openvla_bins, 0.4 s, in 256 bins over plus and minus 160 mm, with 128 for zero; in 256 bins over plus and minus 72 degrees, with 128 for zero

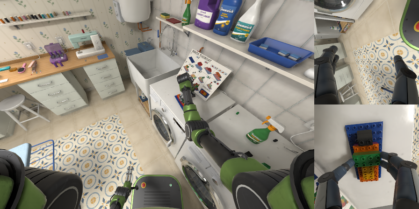R 242 -43 912, -1 63 77, -95 24 -21, 57, tips 0 -36 145, 12 38 146, -12 38 147. L -220 599 908, 0 -13 99, 0 99 13, 126, tips 0 75 145, 12 -74 147, -12 -74 147. Base. Head 0 52. Camera 1595, 0 -62 -78

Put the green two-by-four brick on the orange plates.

128 134 135 128 128 128 86 128 128 128 128 128 128 128 128 128 128 128 128 128 128 128 255 128 128 128 128 128 128 128 128 128 128 128 128 128 128
